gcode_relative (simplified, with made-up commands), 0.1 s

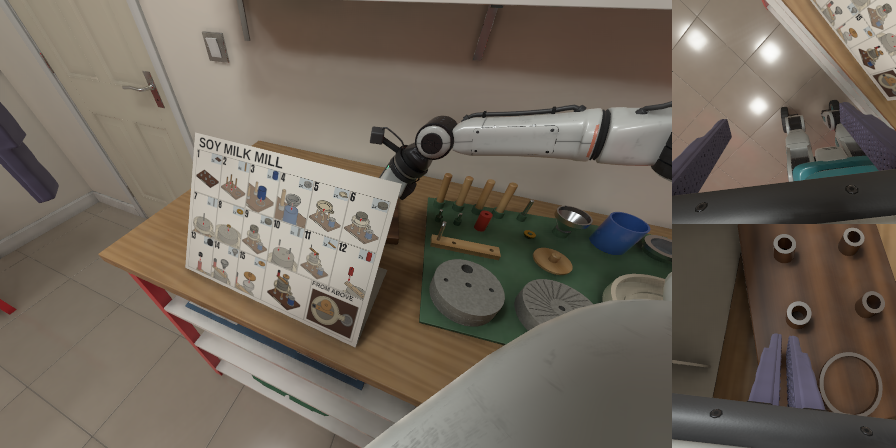R 545 -336 71, 44 29 -85, 56 -83 0, 7. L 415 145 373, 0 0 -100, 0 -100 0, 128. Base. Head -30 43. Camera 141 -42 494, 63 -37 -68, -50 -87 0

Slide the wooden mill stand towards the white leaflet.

T1 G91 G1 X10.0 Y-3.8 Z3.0 A-0.2 B0.9 C-3.7 S28.3
